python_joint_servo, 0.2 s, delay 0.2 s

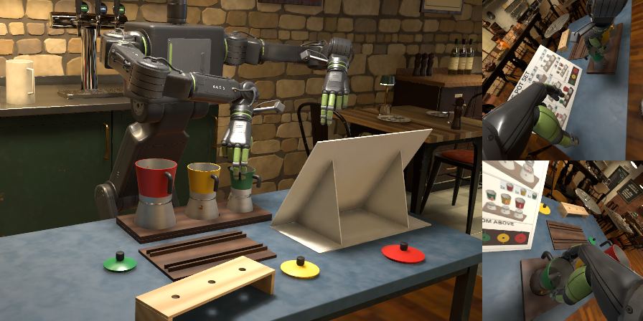R joints 83 17 -99 103 53 -107 132, 466 -69 123, 1 0 -100, 69 -73 0, 59, tips 15 9 124, 24 84 125, 6 83 125, -10 43 56, -22 42 51. L joints 82 67 -73 108 97 -64 -11, 471 248 250, -1 0 -100, -64 77 1, 86, tips 15 4 124, 24 -97 125, 6 -97 125, -10 -40 66, -21 -39 59. Torso joints 473. Base. Camera 1649 -1083 567, -74 63 -26, 64 77 6
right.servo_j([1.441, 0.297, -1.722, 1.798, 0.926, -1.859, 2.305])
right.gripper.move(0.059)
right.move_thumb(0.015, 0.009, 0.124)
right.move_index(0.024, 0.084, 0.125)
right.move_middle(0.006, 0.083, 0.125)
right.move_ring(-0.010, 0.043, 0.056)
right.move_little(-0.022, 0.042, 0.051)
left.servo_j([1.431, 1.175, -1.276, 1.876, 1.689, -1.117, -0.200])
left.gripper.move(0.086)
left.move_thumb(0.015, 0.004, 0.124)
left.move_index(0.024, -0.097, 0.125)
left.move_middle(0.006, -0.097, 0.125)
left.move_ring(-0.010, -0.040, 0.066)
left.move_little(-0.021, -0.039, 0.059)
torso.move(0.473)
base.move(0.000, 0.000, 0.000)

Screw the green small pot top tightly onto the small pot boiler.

right.servo_j([1.523, 0.304, -1.778, 1.835, 0.972, -1.806, 2.295])
right.gripper.move(0.068)
right.move_thumb(0.015, 0.004, 0.124)
right.move_index(0.024, 0.089, 0.125)
right.move_middle(0.006, 0.088, 0.125)
right.move_ring(-0.010, 0.042, 0.056)
right.move_little(-0.022, 0.041, 0.052)
left.servo_j([1.432, 1.176, -1.275, 1.878, 1.689, -1.118, -0.199])
left.move_ring(-0.010, -0.041, 0.066)
